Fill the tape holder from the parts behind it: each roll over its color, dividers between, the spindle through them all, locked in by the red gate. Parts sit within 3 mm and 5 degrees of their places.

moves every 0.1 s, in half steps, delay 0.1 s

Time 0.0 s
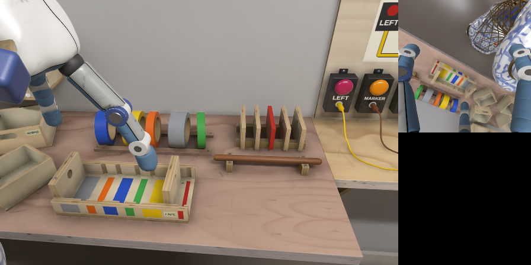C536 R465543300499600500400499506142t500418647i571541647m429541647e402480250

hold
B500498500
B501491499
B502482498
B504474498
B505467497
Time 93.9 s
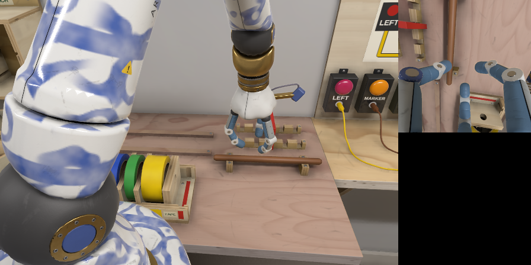C536 R528604381507599507454510412042t500469647i524514646m476514646e496481326

R561538520499466504500e625576466
R559538520499466504500m499500500e627594456
R554536520499468504500e625616447
R544528515499476502500e601616450
R530518510500484500500e568598462
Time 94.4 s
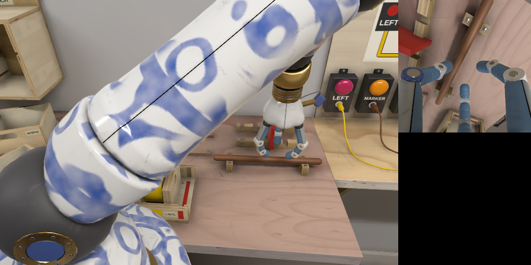C536 R544613387500600506484506402044t500470647i526515646m474515647e531505315

R513508506500492500500e537560479
hold
hold
hold
R500500500
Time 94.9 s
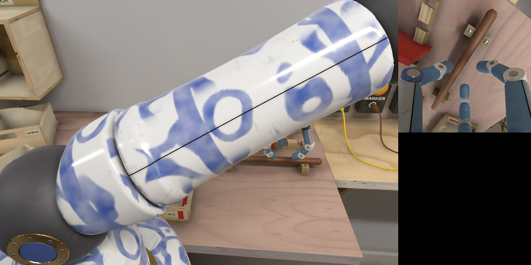C536 R546615388499600507489507401044t500470647i526515646m474515647e540519310

hold
R499510502
R497530503
R497542503
R499540504
R499526502
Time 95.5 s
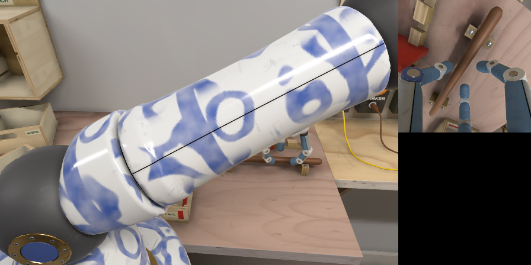C536 R546621388499600507489506401044t500470647i526515646m474515647e541521312

hold
hold
hold
Rt500506500i496497500m505497500
Rt500511500i491495500m510494500
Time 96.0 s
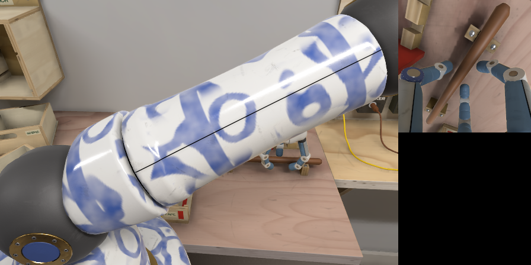C536 R546624388499600507489507401044t500470647i526515646m474515647e542523313

Rt500504499i495497499m505497499
Rt500513495i484490493m517490492
Rt500503500i498499500m503498500
Rt500498501i501501501
Rt500507497i494495497m506495497
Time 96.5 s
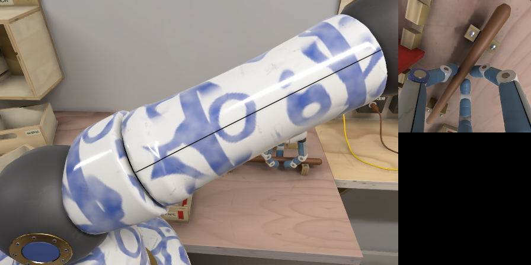C536 R546624388499600507489507401021t500479646i515510644m486510645e542523313

Rt500519490i479487486m520487485
Rt500526485i471483478m528483477
Rt500525485i479485484m520484483
Rt500527485i481485485m519485485
hold
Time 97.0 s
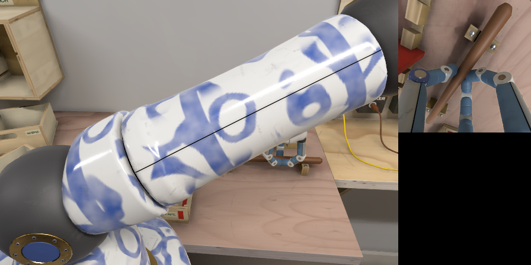C536 R546624388499600507489507401009t500480645i506507640m494507640e542523313

hold
R500484500t500526485i481485484m519485484
R499468497
R494458485
R491456470
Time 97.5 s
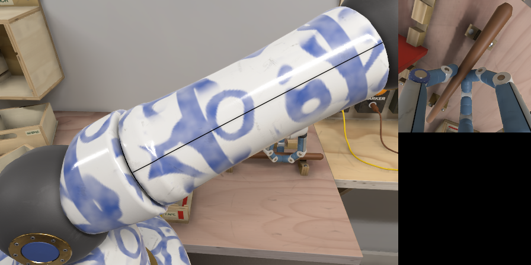C536 R546619388500600507489507401009t500480645i505507641m495507641e541521312

R482470446501500504500e496472444
R475490424500500506500e499480428
R471500412500500506500e494478424
R464504414499500508500
R450504428
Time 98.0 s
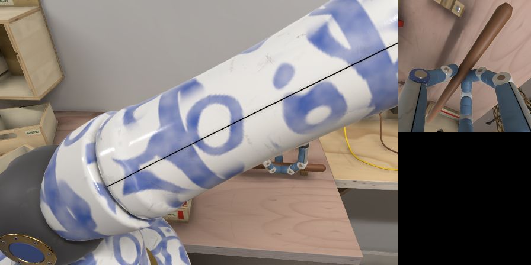C536 R539614370496600508489507401009t500480645i505507641m495507641e539513296

R439504448501500504500
R444504473
R461504491
R481502500
R493500502
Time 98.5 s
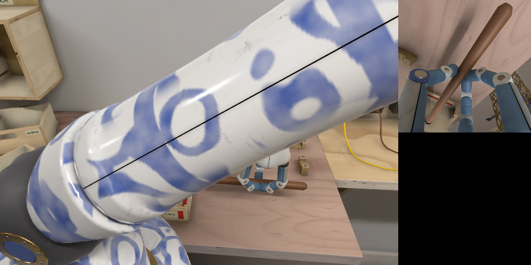C536 R526616360494600508488507401009t500480645i505507641m495507641e535506289

R497498501499500502500
hold
hold
R494500500499498497500
R485502501500498494500
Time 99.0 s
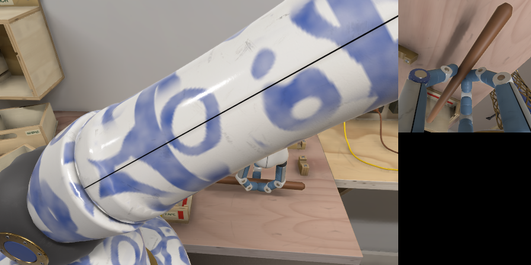C536 R526615360493600508488507401009t500480645i505507641m495507641e535506289

R475502504499498496500
R469500504
R459498503
R450498504
R447500505500500500500e492490525
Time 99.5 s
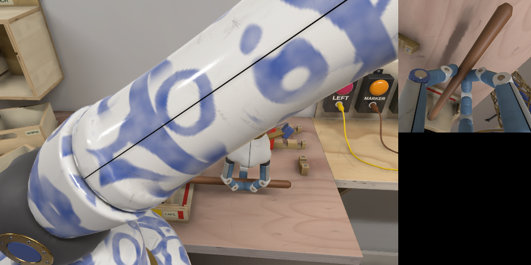C536 R517616361496600507490506401009t500480645i505507641m495507641e532503294

R449500506e492492525
R447500505e490490528
R447500505e488490530
R448500504e488490530
R448498504e488492530
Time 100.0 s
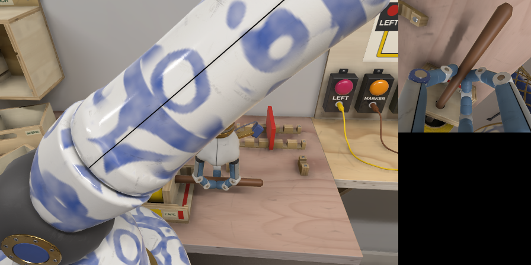C536 R503616362497600506490506401009t500480645i505507641m495507641e529499302

R454498504e489492528
R463500504e492496525
R478500503e497500516
R494500500e499500504
Re501500498
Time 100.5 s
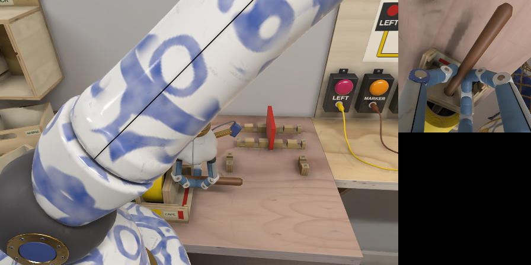C536 R493616363496600506490506401009t500480645i505507641m495507641e527498309

hold
Rt500525485i482486484
R500498500t500511494i495493495m505493495
Rt500482502i524510507m476510507
R500498500t500465502i545522506m455522506
R502494501t500463502i547524505m453524505
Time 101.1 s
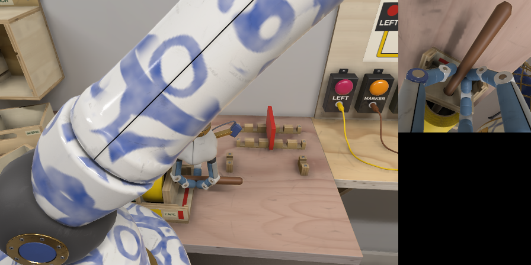C536 R493615363496600506490506401024t500473646i514510644m486510644e527497308

R511480499t500471499
R516468497t500487498i514508498m471513497
R521472494500508500500t500495499m474510496
R530484493497518501500i501500500
R536496493496526505500m490504497
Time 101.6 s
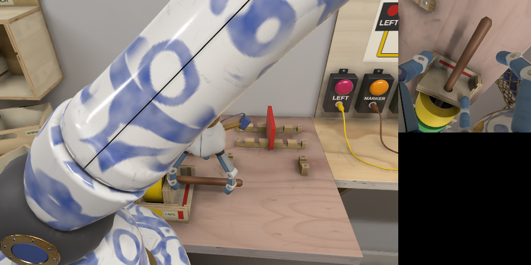C536 R498610362496600506486506401110t500438646i553531646m443533646e526495302

R541502491496532505500m501499500
R546506488494534504500m507496502
R546506488494534504500m509496503e511512480
R546506488494536504500
R544504489496534505500
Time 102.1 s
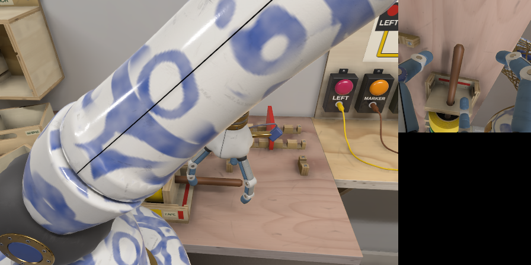C536 R510611359492600503456500410109t500438647i553531647m444532646e528497296

R544504489496534505500
R544504489494534504500
R546506488494534504500
R544506489496534505500
R537506491496534505500
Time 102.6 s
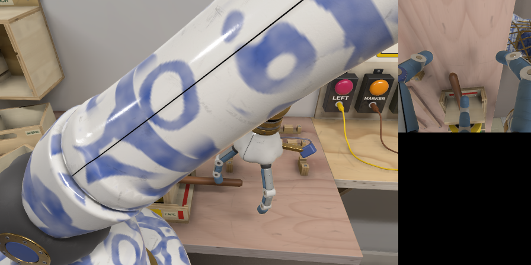C536 R522612357488599502429493429108t500438647i553531647m446531647e530500292

R534510493494534504500
R542524489494534504500
R551536486494530504500
R542534489497522503500
R525526496497516501500m500499500
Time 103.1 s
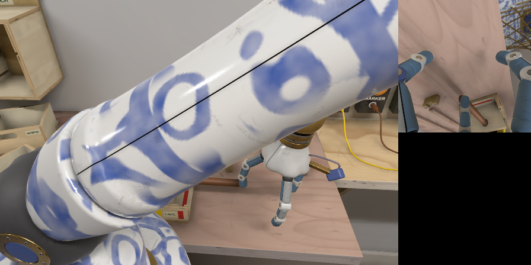C536 R533619354483599501412485455108t500438647i553531647m447532647e534505290

R511512498
R503504499501502498500t500501500
hold
hold
R492500506
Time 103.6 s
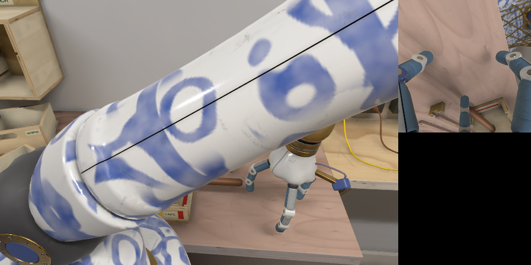C536 R535621353483599502410485459107t500438647i553531647m447531647e535507290

R484500509
R480498508e500500506
R475498504
R468496500
R460494499
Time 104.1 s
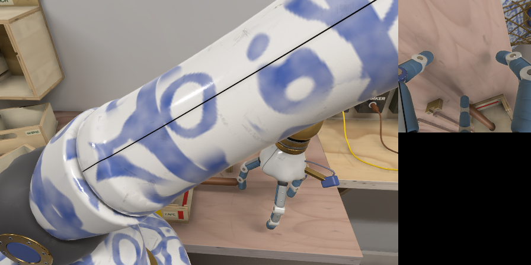C536 R530621355483599502410486459107t500439647i553531647m447531647e535506292

R454494499
R449496500
R448498504
R447500505
R447500505
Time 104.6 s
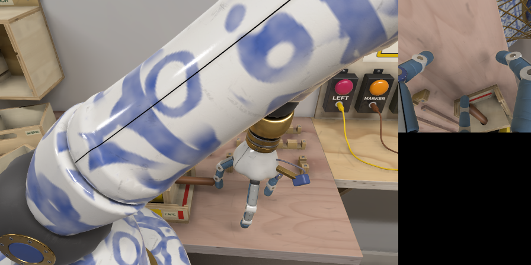C536 R517620355484599502410486459107t500439647i553531647m447531647e531501296

R447500505
R448500504
R450500504e490492522
R461498504
R472498503
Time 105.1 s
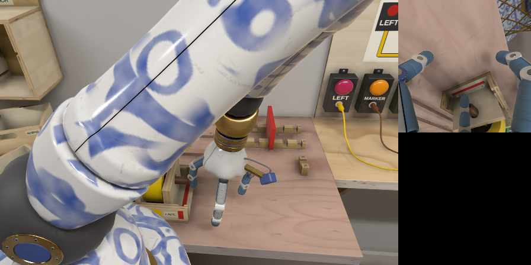C536 R503620356484599502410486459107t500439647i553531647m447531647e527497303

R478500503
R483500501
R492500499
hold
hold
R517494499t500497500i502502500m496504499
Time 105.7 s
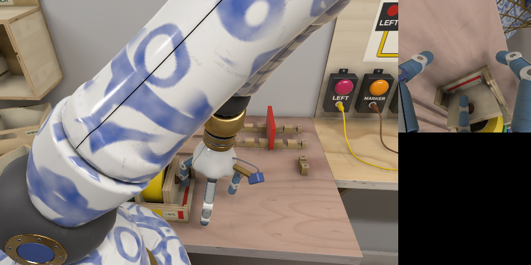C536 R499620356483599502410485460106t500439647i553531647m447529647e526496305

R535482497t500491500i507504500m490508499
R542458495t500486500i512507500m487508499
R541436497t500484500i515508500m485509500
R546424509t500490501i512507500
R550424521500502500500t500496501e491492465
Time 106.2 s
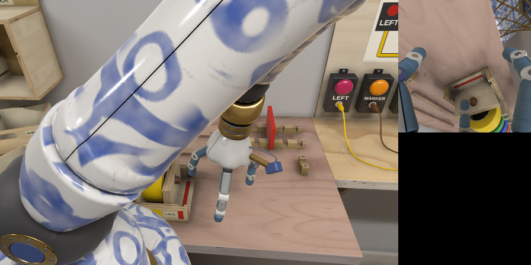C536 R507611356483599502410486459134t500425647i565537647m434538646e524493296

R552442541500510494500t500497500e492494497
R552464560498516487500
R550478576499520483500
R550488582499520483500
R550492584499520483500
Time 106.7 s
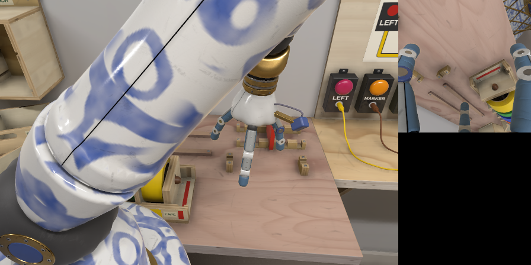C536 R521598369492600502405493469142t500418647i572541647m429541646e522492299

R551494587501520484500
R551492587501520484500
R551492587500518481500
R551492587500518481500
R550494584502520482500e499536571
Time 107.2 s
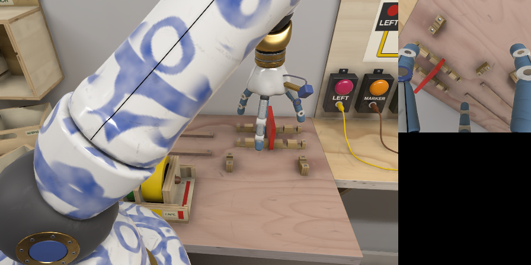C536 R536596392506600501401506487142t500418647i572541647m429541646e523497319

R547498579502522482500e495540572
R544502576500522481500e488542574
R542512575499518483500e490552575
R541524571500512487500
R535526554501508490500
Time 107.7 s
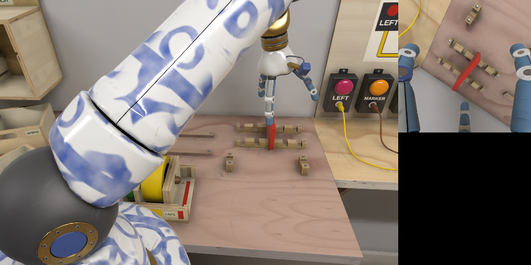C536 R549596413521598497402521505142t500418647i572541647m429541646e522509339

R522522535503506492500
R509512516502504494500
hold
hold
R500500500
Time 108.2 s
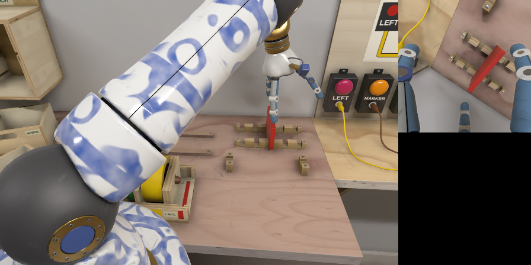C536 R555601422526596496404526511142t500418647i572541647m429541646e520518348

Rt500492496i503501498m497501499
Rt500479487
Rt500477485
Rt500478483i501501499m499501499
hold
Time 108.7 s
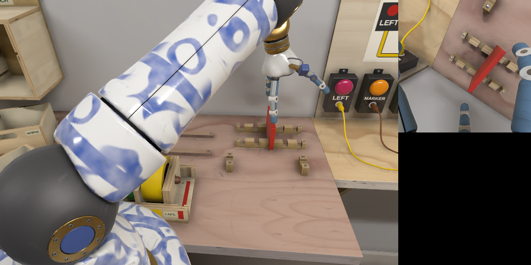C536 R555601422526596496404527510142t500397634i574542645m426542646e520518348

Rt500494494
hold
hold
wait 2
R500520500
R500542500
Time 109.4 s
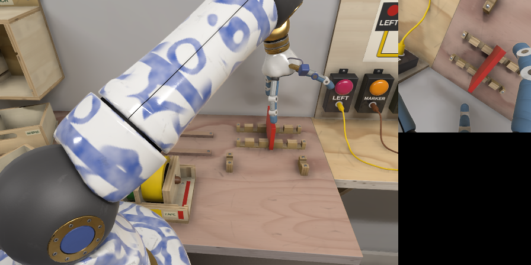C536 R555601422526596497404527511142t500388626i574543645m426543645e520518348

R502548501
R503542499
R500524500502498501500
hold
R500500500500500500500
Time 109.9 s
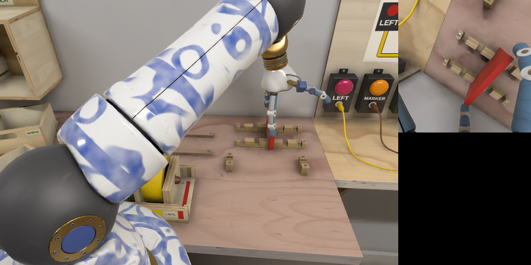C536 R555611422526597497404526510142t500388626i574543645m426543645e521522350

R500500500
Ri494497501m505497501
Ri495497501
Ri494497501m505497501
Ri495497501m505497501
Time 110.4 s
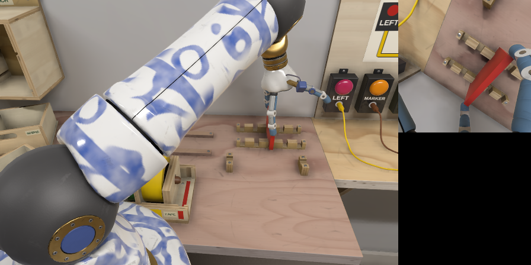C536 R555611422526597497404526510142t500388626i569540646m431540646e521522350

hold
Ri495497501m506497501
Ri493497501m506497500
Ri491497501m507498500
Ri489497502m509498501
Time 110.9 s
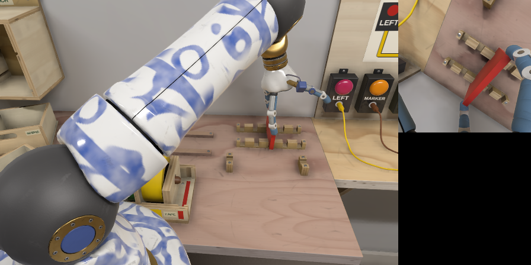C536 R555611422526597497404526510142t500388626i567537646m433537646e521522350

Ri488498502m511499502
Ri487499503m514499504
hold
hold
R500480500
R501458498
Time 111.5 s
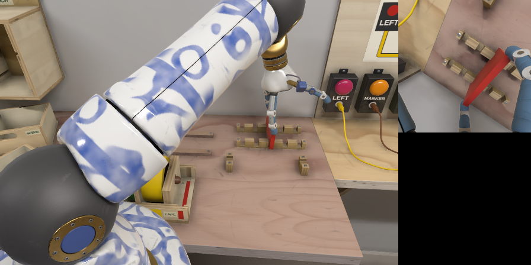C536 R555611422526597497404526510142t500388626i566537646m433538646e521522350

R497434495
R494420487
R482422465e498440457
R469432441e498428438
R460446425
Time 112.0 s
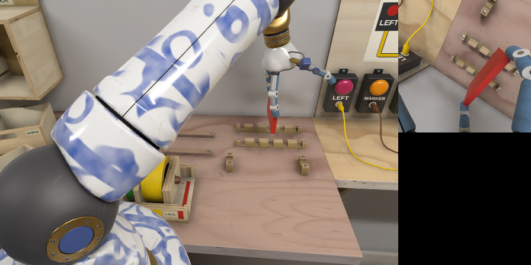C536 R553594418526596497404527510142t500388626i566537646m434538646e520511344

R450456422
R441464425
R431474430
R420482437
R415490444
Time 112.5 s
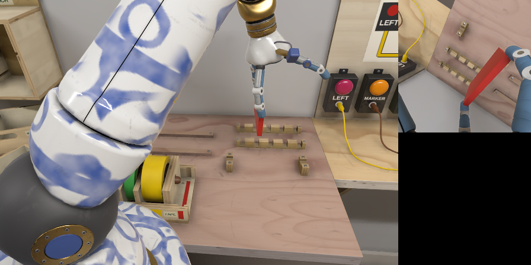C536 R539583398527596497404527510142t500388626i566537646m434538646e512490326

R412494447e453458463
R410494447e450462466
R410494447e443462468
R410496448e437466468
R410502447e432470469
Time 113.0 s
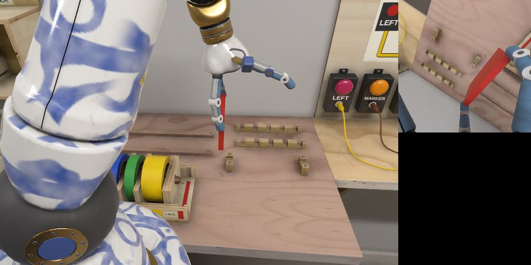C536 R515581383527596497404527510142t500388626i566537646m434538646e497478315

R418512443e434474471
R439534443
R462554449
R481554462
R491540476
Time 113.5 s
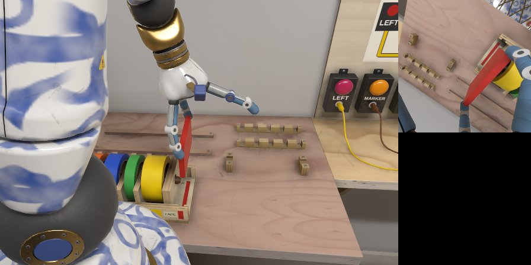C536 R497587368527596497404527510142t500388626i566537646m434538646e483472310

R498520489
R499506496
hold
hold
R500514500499500497500
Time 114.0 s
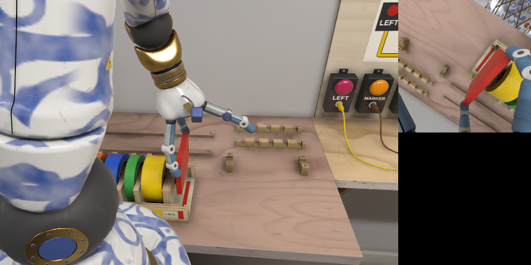C536 R496593364527596496404527510142t500388626i566537646m434538646e484473311

R501532498499502496500
R500538500
R498536499
R498538499
R500540500
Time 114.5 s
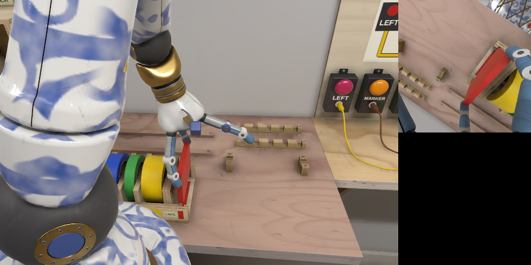C536 R496600364528596496405529511142t500388626i566537646m434538646e490476318

R500538500
R500530500
R500516500
hold
hold
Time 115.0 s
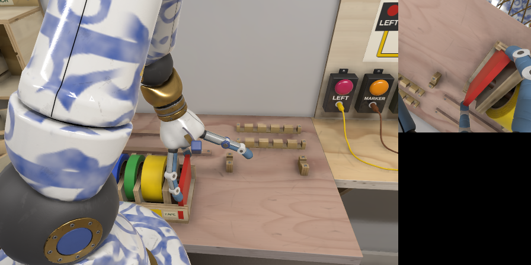C536 R495609364528596495405529511142t500388626i566537646m434538646e495481326

hold
Ri504502500m496502500
Ri503502500m497502500
hold
Ri504502499m496502499
Ri504503499m495503499
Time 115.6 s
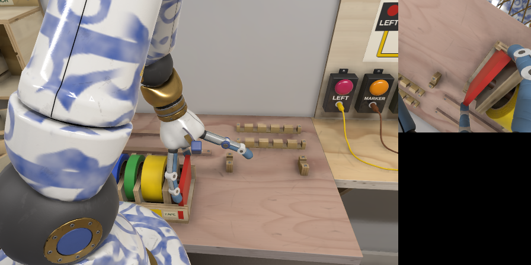C536 R495609364528596496405529511142t500388626i569539646m431540646e495481326

Ri504503499
Ri503502499
hold
hold
hold
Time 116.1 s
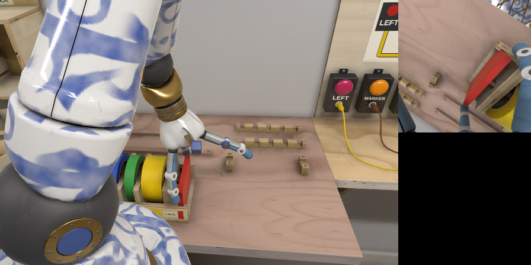C536 R495609364528596496405529511142t500388626i574542645m425543645e495481326

hold
hold
R500478500
R501454498e480476459
R506428496e459464433
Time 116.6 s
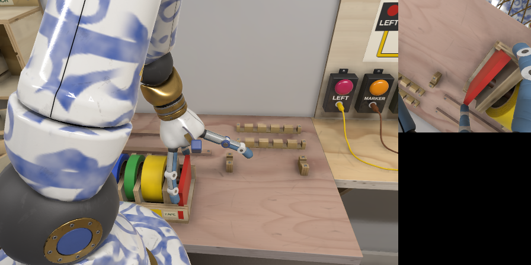C536 R496607364528596496405529511142t500388626i574542645m425543645e494480324

R513408492e431456418
R521404482e397458417
R527412475e362470434
R523434480e369488464
R516456489e410500484
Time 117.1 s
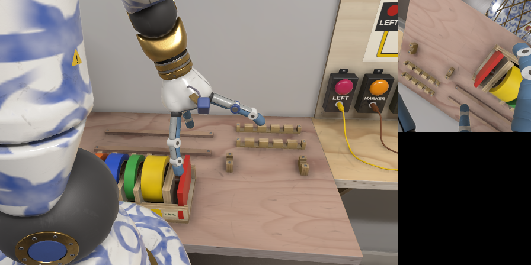C536 R500585361528596496405529511142t500388626i574542645m426543645e470469305

R511478493
R503492497
hold
hold
hold
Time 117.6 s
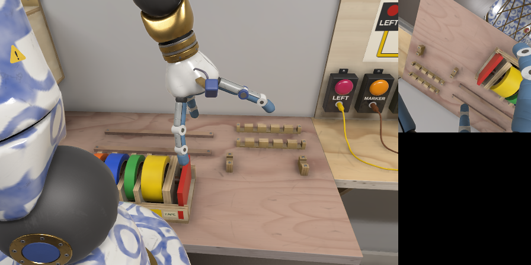C536 R502579359528596496405528511142t500388626i574542645m426543645e458470303

hold
hold
hold
hold
hold
